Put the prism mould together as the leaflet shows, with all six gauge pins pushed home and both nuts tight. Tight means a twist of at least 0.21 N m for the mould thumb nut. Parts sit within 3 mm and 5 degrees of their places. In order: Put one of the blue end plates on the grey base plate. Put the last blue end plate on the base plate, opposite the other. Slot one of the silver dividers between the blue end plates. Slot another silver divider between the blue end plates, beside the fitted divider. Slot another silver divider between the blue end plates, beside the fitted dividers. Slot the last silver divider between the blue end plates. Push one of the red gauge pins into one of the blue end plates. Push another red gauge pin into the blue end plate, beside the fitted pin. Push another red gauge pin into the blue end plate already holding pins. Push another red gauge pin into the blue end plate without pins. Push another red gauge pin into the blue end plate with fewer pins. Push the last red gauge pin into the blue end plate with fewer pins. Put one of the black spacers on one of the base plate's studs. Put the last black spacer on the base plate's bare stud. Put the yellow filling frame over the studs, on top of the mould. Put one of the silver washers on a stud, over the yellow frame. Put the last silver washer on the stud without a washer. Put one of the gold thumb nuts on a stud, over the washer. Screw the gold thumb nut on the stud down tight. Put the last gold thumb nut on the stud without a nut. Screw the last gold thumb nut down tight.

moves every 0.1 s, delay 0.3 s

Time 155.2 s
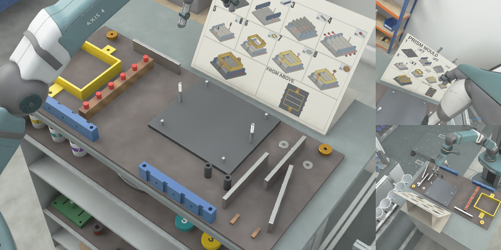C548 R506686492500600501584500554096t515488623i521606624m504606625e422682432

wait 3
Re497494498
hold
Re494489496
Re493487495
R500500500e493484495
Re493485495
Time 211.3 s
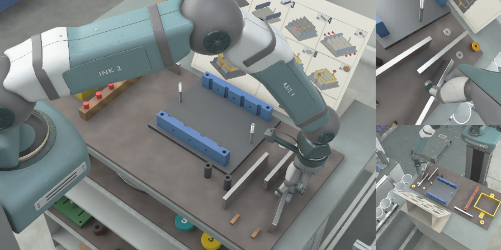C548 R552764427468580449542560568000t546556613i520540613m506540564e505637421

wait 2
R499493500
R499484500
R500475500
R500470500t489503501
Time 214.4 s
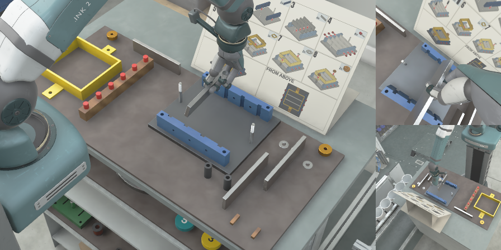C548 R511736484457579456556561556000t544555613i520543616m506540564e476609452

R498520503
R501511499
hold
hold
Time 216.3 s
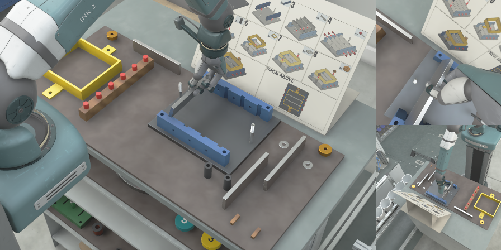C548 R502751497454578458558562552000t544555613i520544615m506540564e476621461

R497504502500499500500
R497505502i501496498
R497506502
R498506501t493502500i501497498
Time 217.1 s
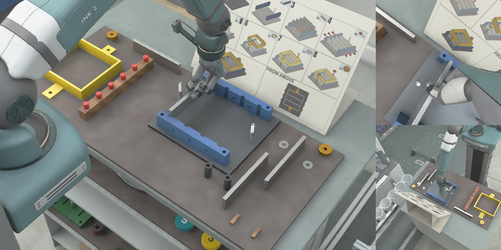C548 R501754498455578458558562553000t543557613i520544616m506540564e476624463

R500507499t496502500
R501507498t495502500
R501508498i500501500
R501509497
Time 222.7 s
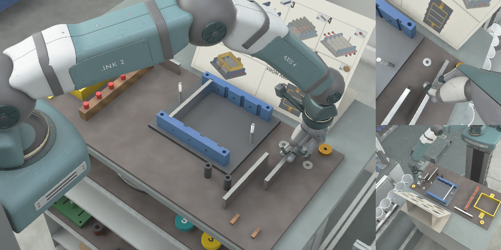C548 R556761452454580460560561552000t548552616i519537611m506540564e503643432

Rt501492501
Rt501498500
R499500499t488506501
Rt482517498
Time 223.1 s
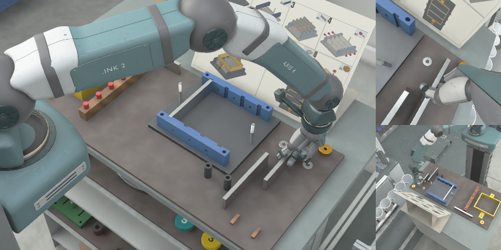C548 R556764452454580461560560552000t552544617i518536611m506540564e504645433

Rt484515498
Rt489513498
hold
Rt491511498
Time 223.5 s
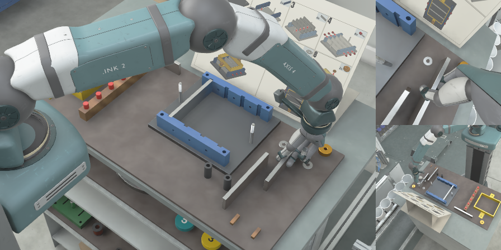C548 R556764452454580461560560552000t546543618i519538612m506540564e504645433

hold
hold
hold
hold
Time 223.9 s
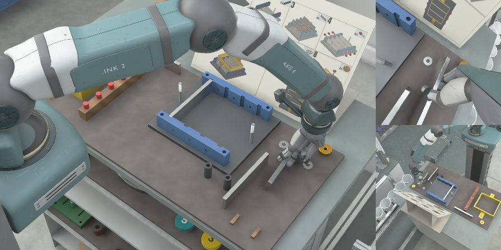C548 R556764452454579461560561552000t545544618i520539612m506540564e504645433

R500494500
R500485500
R501475501
R500469500
R500470500
R501474501
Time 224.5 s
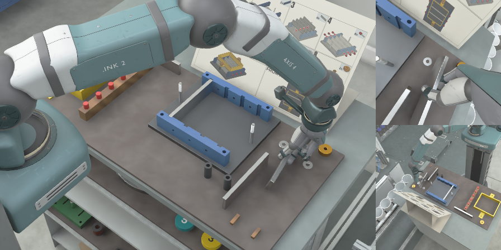C548 R556761452454580460560561552000t545545618i520540613m506540564e503643432

R501484501
hold
hold
hold
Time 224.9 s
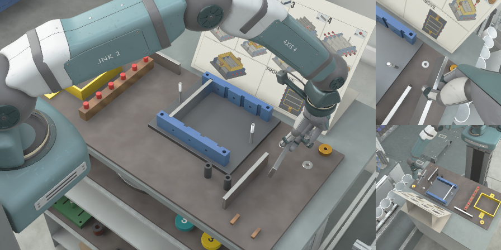C548 R556749452455580460560560553000t545545618i520540613m506540564e501634432

R490489508500501500500
R478479518500503500500
R467474526500504500500
R461476530500504501500
R459481533500504501500
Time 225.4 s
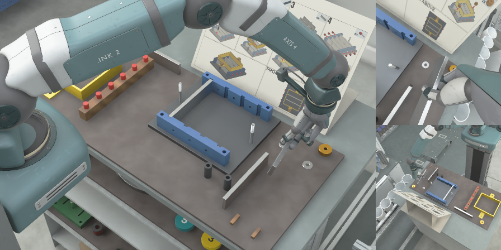C548 R555748453454580461560560552000t545545618i520540613m506540564e500631432

R458485534499504501500
R457490534499504501500
R456494535499504501500
R457501534499504501500
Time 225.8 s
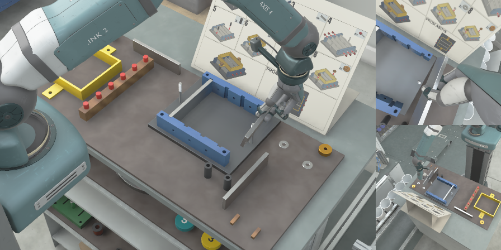C548 R539739466452580463563560549000t545545618i520540613m506540564e492618439

R460508532500503501500
R470517524500502500500
R480524516500502500500
R491525507
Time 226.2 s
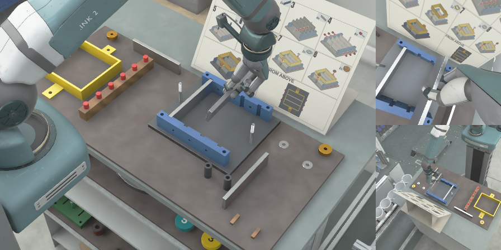C548 R521737481449579465565562544000t545545618i520540613m506540564e483613447

R498520502
R500511500
hold
hold
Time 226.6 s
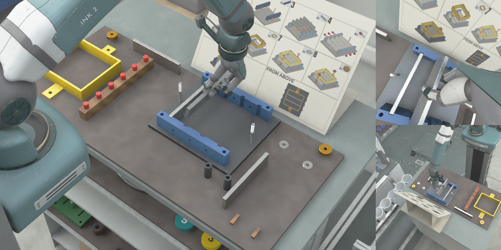C548 R511746489448578466566562542000t546545618i520540613m506540564e480617454

hold
hold
R501498499
hold
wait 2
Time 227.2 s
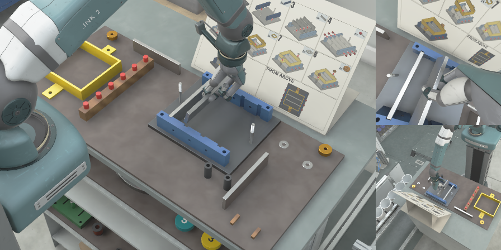C548 R511749489448579466566562542000t546545618i520540613m506540564e481620455

R500499499
R500502499
R500504499
R500504499
R501503499
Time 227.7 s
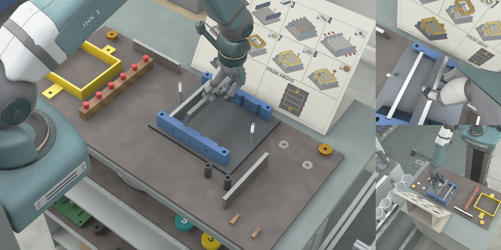C548 R512749488448579466566562542000t546545618i520540613m506540564e481619455

R503503498
R503503499
R500502500
R498502501
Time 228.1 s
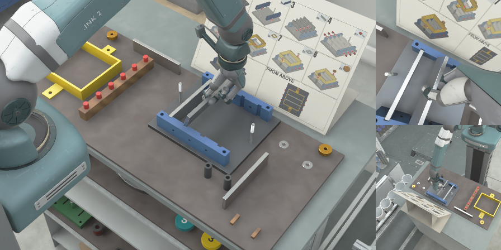C548 R512751488448578466566562542000t546545618i520540613m506540564e482621455

R497503502
R496504503500499501500
R495505503
R496506502500499500500
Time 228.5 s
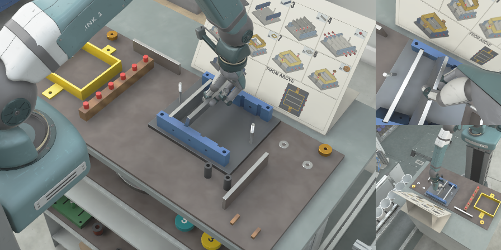C548 R512752488448579466566562542000t545545618i520539613m506540564e482622456

R497506501
R497506500
R498507500
R498507500t493508499
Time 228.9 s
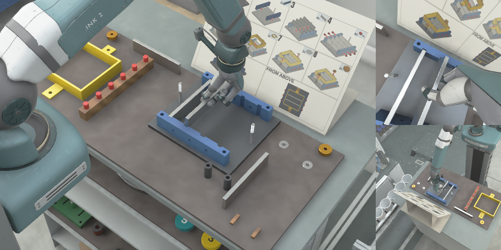C548 R511754489449579466566562543000t546544618i519538612m506540564e482623457

R499506500
R499505500
R500504500t492508499
R500504500
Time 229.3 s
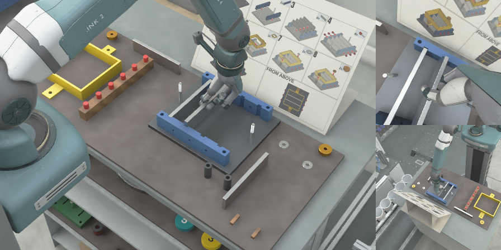C548 R510757489449579466566562543000t546544618i519538611m506540564e483625457

R500505500
R500505500
R500504500
R500503500
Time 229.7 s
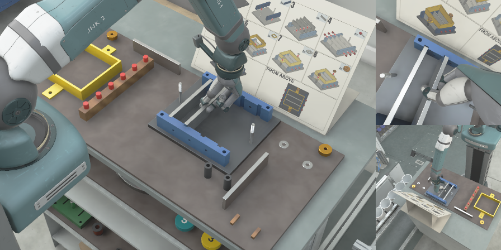C548 R510759489448578466566562543000t547544618i519538612m506540564e483627458

hold
hold
Rt498507498
Rt500509497
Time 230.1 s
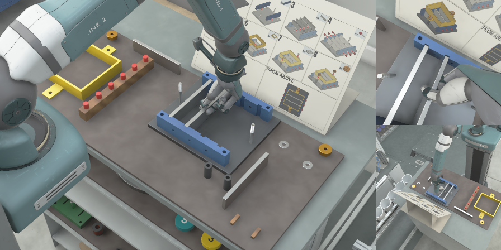C548 R510761489448579466566562543000t547544618i519537611m506540564e484629458

Rt500510497
Rt499510497
Rt499508497
Rt499505498
Rt500502499
hold
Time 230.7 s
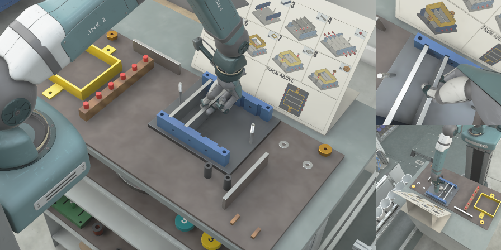C548 R510761489449579466566562543000t549548616i519538612m506540564e484629458

hold
Rt509488501
Rt510483502
Rt511485501
R499501499t509499497
Rt508508494
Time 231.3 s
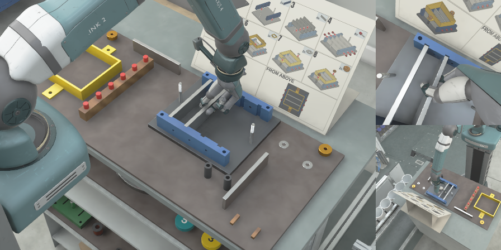C548 R511761489449579466566562543000t555544616i519538611m506540564e484629458

R499501500t506509494
Rt503506496
hold
hold
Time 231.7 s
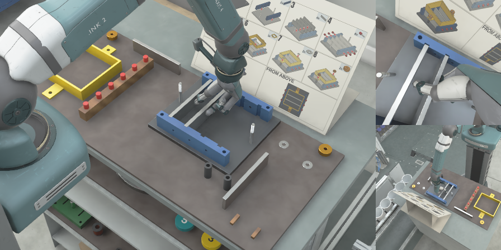C548 R510761489448579466566562543000t567540613i519538611m506540564e484629458

R501482498
R503465492500499500500
R511460475500498500500
R520466456500496500500t494504502
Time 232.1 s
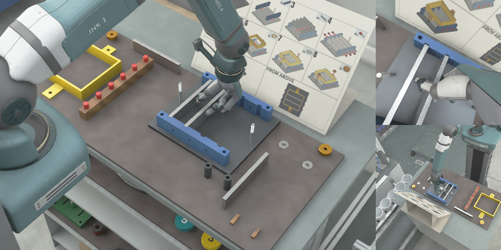C548 R510761489448578466566562543000t569544610i519538611m506540564e484629458

R526479444500496500500t490505503
R528491439500496500500t490506503
R527501439500496500500t493504501
R526507443500496500500t496503500
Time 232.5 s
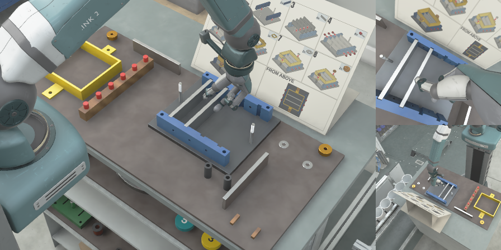C548 R516746476450579464564561546000t566546611i519538612m506540564e483616450

R523513451500496500500
R519516460500497499500
R513516470500498499500t499501500
R509513479
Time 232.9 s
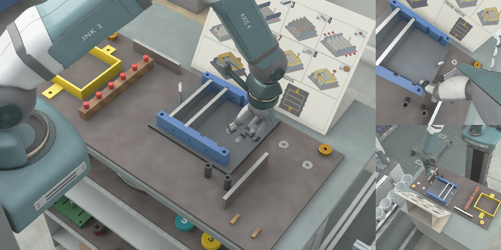C548 R527747450452579462562561550000t557551613i519538612m506540564e490614435

R505508488500499500500
hold
R500500500
hold
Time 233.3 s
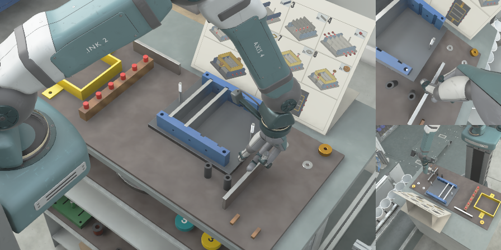C548 R532753439453580461561561551000t556552613i519538612m506540564e496618428

hold
hold
R501509501
R501518501
R501521501
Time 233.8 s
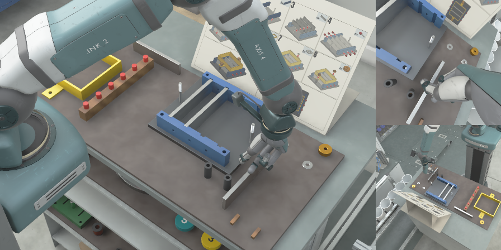C548 R532753438454580461561561552000t556552613i519538612m506540564e497619427

R501520500
R500517500
R500514500
R499508500
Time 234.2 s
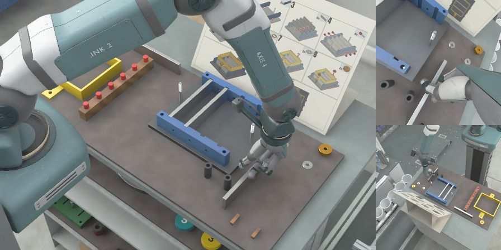C548 R533759439454579461560561551000t556552613i519538612m506540564e499624428

Rt500499500
Rt501495501
Rt501491502
R500501500500499500500t489497504
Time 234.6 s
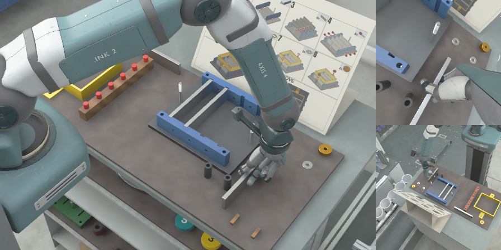C548 R533765439454579461561561551000t557551613i519538611m506540564e501628428

Rt482505503
Rt482514500
Rt483521495
R500501499t484521494
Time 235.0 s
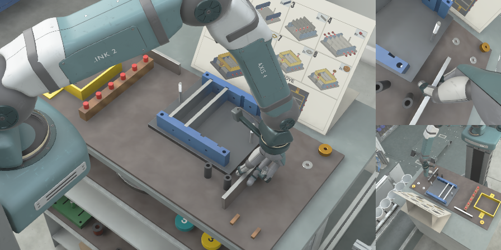C548 R533765438454580461560561552000t555545615i519538612m506540564e501628428

Rt483520494
Rt488513497i499498498
hold
hold
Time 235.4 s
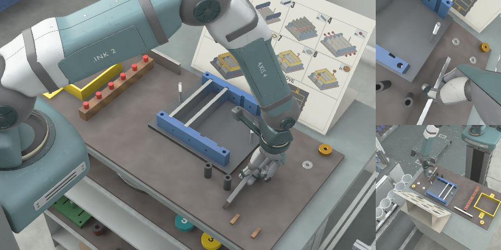C548 R532764438453579461560561551000t547548617i520539612m506540564e501628428

hold
R500494500
R500486500
R501476500
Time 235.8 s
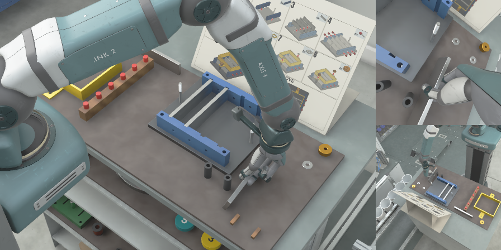C548 R532764438453579461560561551000t546548617i520539612m506540564e501628428

R500470500i498496497
R501469501t488510498
R501474501
R501484501
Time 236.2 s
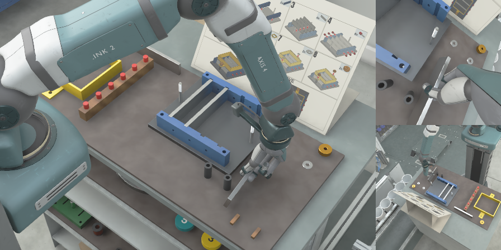C548 R532759438454580461560561552000t546550616i521541613m506540564e499624428

R500494500t488511498
hold
hold
hold
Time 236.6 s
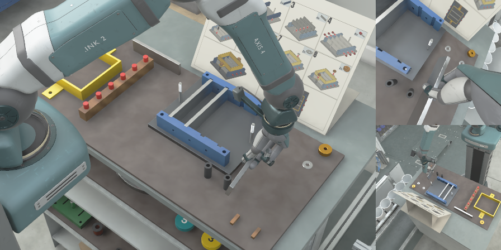C548 R533749439454580461560560552000t546549617i521541613m506540564e495616427

hold
R497484510500501500500
R494469522
R490462535500502501500
R487464543
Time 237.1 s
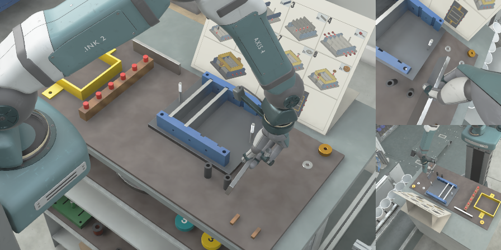C548 R532749439454580461560561552000t546549617i521541613m506540564e495616427

R486473550500503501500
R485484554499504501500
R484501554499504502500
R486515549499503501500
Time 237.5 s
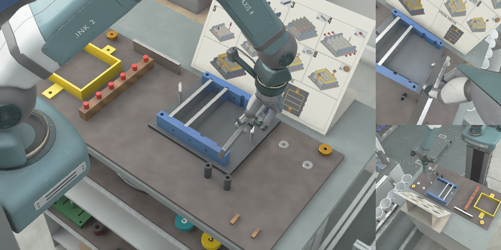C548 R528734455453579462561561550000t546549617i521541613m506540564e488608432

R490528536
R494533523500502500500
R497531511
R499524503
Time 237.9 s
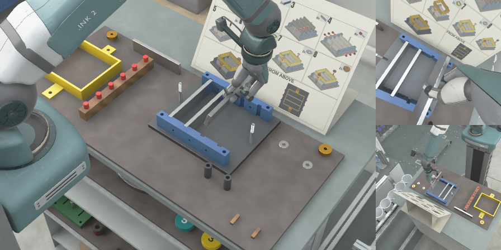C548 R522736476449578463562563546000t546549617i521541613m506540564e483611444

R500513499
hold
hold
hold
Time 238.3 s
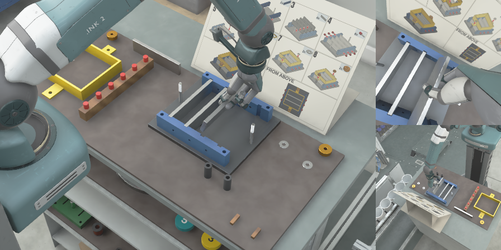C548 R521749481449577463563563545000t546549617i521541613m506540564e486621450

R501499500
R501501500t492507499i499497498
R502503499
R502504499500501500500
R502504499
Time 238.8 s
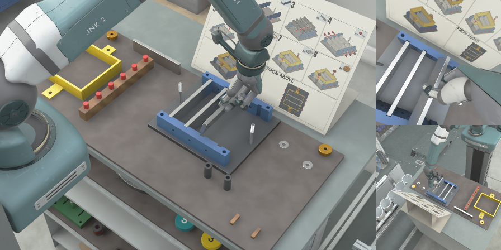C548 R521749481449578463563563545000t546549617i521541613m506540564e486622450

R502503498t492505500
R502503498
R501502499
R498502501
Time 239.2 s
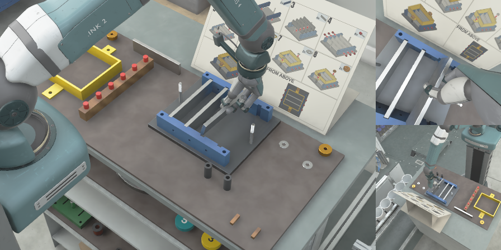C548 R521751480449578464564563545000t546551616i520541613m506540564e487623450

R497502503
R496503503500499501500
R496503503
R497503502500499500500
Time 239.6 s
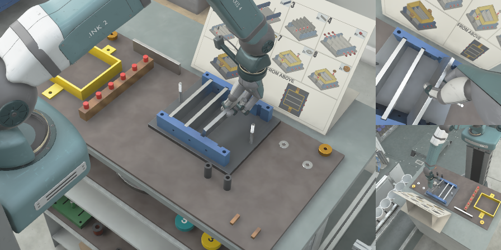C548 R522752480449578464564563545000t546551616i520542614m506540564e488624451

R498503501
R499504501
R500505500
R501505500
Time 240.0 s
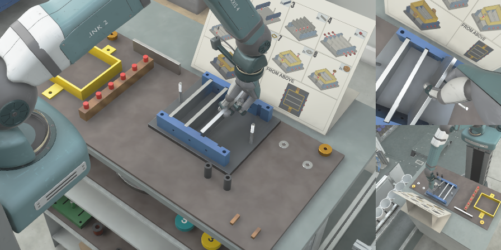C548 R520754481449578463563563545000t545552616i520542614m506540564e487625452

R500506499
R500508499
R500510499
R499511499
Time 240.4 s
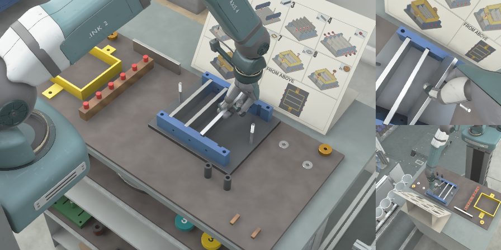C548 R520756481449578463563563546000t545550617i520541614m506540564e488627452

R498511500
R498511500t491510498i500501501
R498512499t491509499i500501501
R498512499
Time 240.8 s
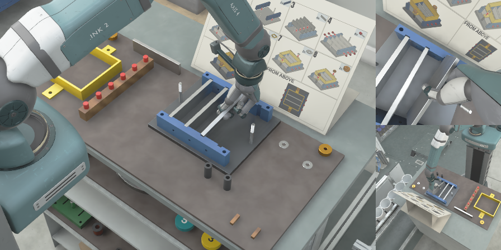C548 R521757481449578463563562546000t547547617i520538611m506540564e488628452

R497510499t493507499i501501501
R501499501500500500500
R501499501
hold
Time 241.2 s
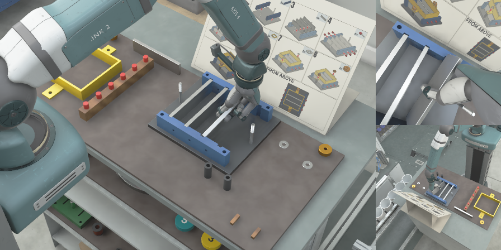C548 R521759481449578464564562545000t548545618i519537610m506540564e489630453

hold
hold
hold
R500500500
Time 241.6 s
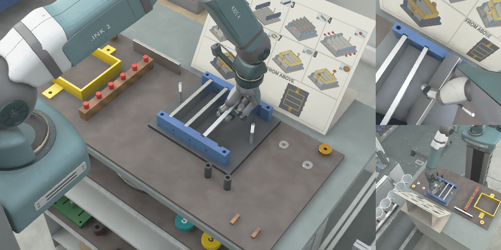C548 R521759482449578464564562545000t548546617i520538611m506540564e489629453

R500495500
R500490500
R500487500t493505500i500498498
R500485500i499494495
